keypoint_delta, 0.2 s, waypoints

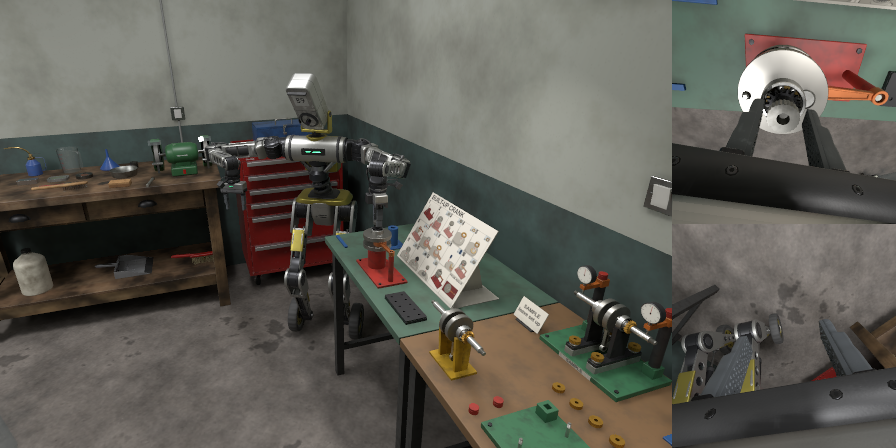R -479 718 1945, 0 100 0, -97 0 23, 70. L 147 650 1576, 0 100 0, 16 0 -99, 41. Base. Camera 850, -1 39 92, 100 2 0

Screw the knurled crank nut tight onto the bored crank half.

L500500500509500502490500498 B500500500
